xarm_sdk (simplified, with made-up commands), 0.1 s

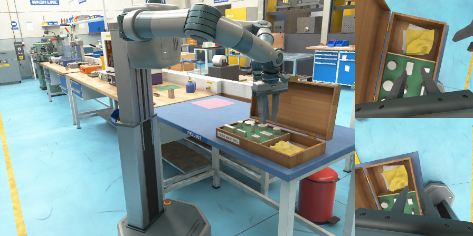R 632 -112 182, -2 11 -99, -76 -65 -6, 35. L 588 34 140, 13 -5 -99, -17 -98 3, 44. Base. Camera 853 -1296 566, -46 84 -30, 88 47 -5
right.set_servo_cartesian([632.5, -112.1, 182.3, -176.8, 5.2, -48.8])
right.set_gripper_position(234)
left.set_servo_cartesian([587.6, 34.3, 139.5, 178.4, -8.1, -9.7])
left.set_gripper_position(293)
base.move(0.0, 0.0, 0.0)

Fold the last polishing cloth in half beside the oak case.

right.set_servo_cartesian([588.0, -100.5, 175.3, -177.9, 4.1, -59.9])
right.set_gripper_position(267)
left.set_servo_cartesian([549.9, 63.1, 143.7, 178.3, -6.0, 1.8])
left.set_gripper_position(320)
